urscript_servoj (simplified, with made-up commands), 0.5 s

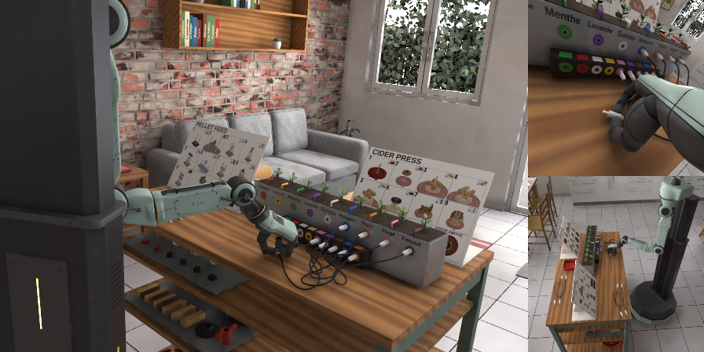R joints 55 -6 102 0 -57 21, 380 -373 855, 22 7 -97, 31 -95 0, 0, tips 22 41 128, 26 66 130, 8 53 77, -13 50 69. Torso joints 767. Base. Camera -909 -567 1468, 94 18 -28, 20 -98 5
servoj([0.9656, -0.1037, 1.7879, 0.0077, -1.0018, 0.3647])
rq_move(255)
set_thumb([0.022, 0.041, 0.128])
set_index([0.026, 0.066, 0.130])
set_middle([0.008, 0.053, 0.077])
set_ring([-0.013, 0.050, 0.069])
set_torso([0.767])
set_base([0.000, 0.000, 0.0000])

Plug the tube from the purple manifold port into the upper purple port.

servoj([0.7726, -0.0117, 1.8619, -0.3450, -1.2656, 0.9186])
rq_move(254)
set_thumb([0.024, 0.054, 0.122])
set_index([0.027, 0.056, 0.125])
set_middle([0.008, 0.054, 0.075])
set_ring([-0.013, 0.051, 0.067])
set_base([0.000, 0.000, -0.0001])
